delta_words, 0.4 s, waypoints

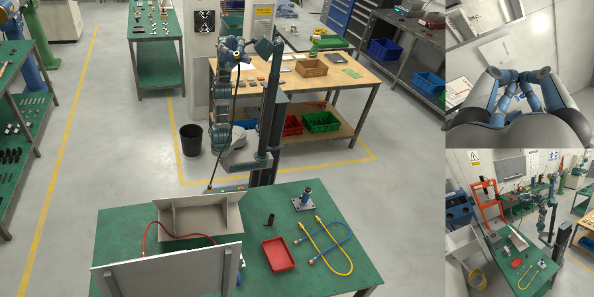R 63 420 956, 11 -24 -97, -92 -40 -1, 9, tips 0 -16 158, 12 0 155, 0 12 155, -19 0 158. Base. Camera 1271, 2 66 75, 100 -4 0

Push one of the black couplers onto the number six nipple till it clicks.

R left 90 near 21 tipnear 1 cw 16 tipleft 15 close 9t500506498i501500500m500500499r507500497 B500500500
